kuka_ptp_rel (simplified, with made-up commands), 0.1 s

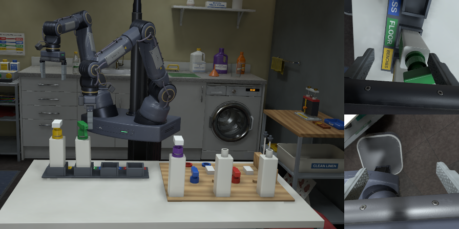R joints -2 -10 6 111 -19 82 11, 307 -260 356, 0 0 -100, 0 -100 0, 110. L joints -32 40 -20 86 -7 61 146, 502 85 216, 0 0 -100, 82 58 0, 86. Torso joints 578. Base. Camera 1868 1034 635, -90 -38 -22, -40 91 5

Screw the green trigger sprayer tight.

L: PTP_REL {A1 -0.13, A2 1.72, A3 0.24, A4 -2.62, A5 0.44, A6 1.07, A7 0.34}
L: GRIP(86.2)
